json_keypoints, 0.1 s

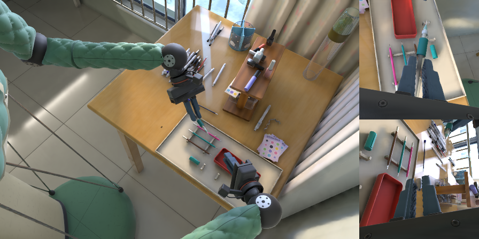R 663 -87 877, -6 90 -43, 14 43 89, 11. L 605 77 904, 18 -68 -71, -97 -25 0, 11. Base. Camera 417 -333 1682, 15 46 -87, 96 -28 2
{"right": {"points": [669.9, -195.1, 927.8, 660.9, -93.4, 863.0, 665.2, -80.2, 890.2]}, "left": {"points": [583.5, 158.7, 989.2, 590.2, 72.9, 904.2, 619.9, 80.7, 904.2]}, "base": [0.0, 0.0, 0.000]}

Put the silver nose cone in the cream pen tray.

{"right": {"points": [671.7, -203.4, 934.4, 669.8, -109.2, 859.4, 673.5, -98.1, 876.0]}, "left": {"points": [583.4, 158.8, 989.2, 595.3, 74.2, 904.4, 614.7, 79.3, 904.4]}, "base": [0.1, -0.1, 0.000]}
